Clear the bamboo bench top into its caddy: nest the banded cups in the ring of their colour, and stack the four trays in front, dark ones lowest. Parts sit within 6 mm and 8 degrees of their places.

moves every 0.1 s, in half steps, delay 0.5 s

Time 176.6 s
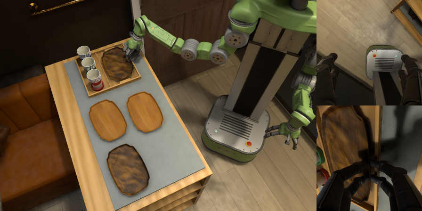C559 R450805525461590482582543538001t518492646i518509646m482509646r482492647e542773508 L654813387500600500410500543126t518574647i518426647m482426647r482574647e687777452

Rt500499500
Ri500502501m500502501
hold
Rm500503501
Ri500503501
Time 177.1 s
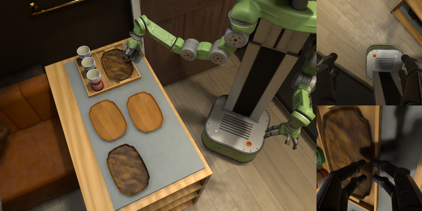C559 R450805525461590482582543538012t518486647i518513646m482513646r482486646e542773509 L654813387500600500410500543126t518574647i518426647m482426647r482574647e687777452

R502490499m500503501
R502470499
R504454484t500499500r500498500
R510454454
R515466424m500500499
R518482405500498500500i500500499
R518492397
R518498394
R521502394499498498500
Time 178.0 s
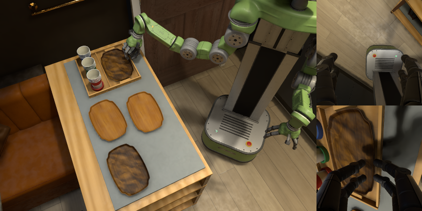C559 R450800524461590482582543538015t518485646i518516647m482516647r482485646e542771508 L654813387500600500410500543126t518574647i518426647m482426647r482574647e687777452

R521504394
R519504395
R519504395498498501500
R519502395
R521504394500498500500
